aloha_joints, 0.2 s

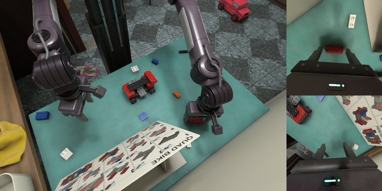R joints -33 -7 11 124 -4 -91 -61, 278 -268 155, 0 0 -100, 78 -62 0, 60. L joints 15 -7 -18 58 7 -74 -19, 492 72 35, 0 0 -100, -53 -85 0, 79. Torso joints 879. Base. Camera 567 -214 644, -41 24 -88, 54 84 -2
[0.263, -0.124, -0.320, 1.018, 0.121, -1.300, -0.339, 0.72, -0.572, -0.130, 0.194, 2.172, -0.068, -1.589, -1.066, 0.54, 0.879, 0.000, 0.000, 0.000]

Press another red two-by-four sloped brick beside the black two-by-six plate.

[0.281, -0.133, -0.312, 0.953, 0.115, -1.253, -0.336, 0.72, -0.573, -0.130, 0.194, 2.173, -0.068, -1.589, -1.066, 0.54, 0.879, 0.000, 0.000, 0.000]
